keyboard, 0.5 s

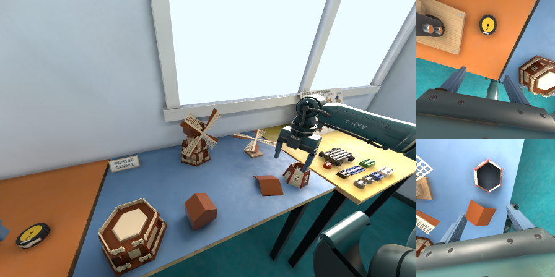R 304 330 404, -1 100 -1, 62 -1 -79, 90. L -433 284 115, 1 100 0, 89 -1 45, 84. Base. Camera 449, 0 50 87, 100 0 0

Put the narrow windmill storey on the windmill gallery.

R> d56 f12 w22 e11 L> a27 r4 s12 e3
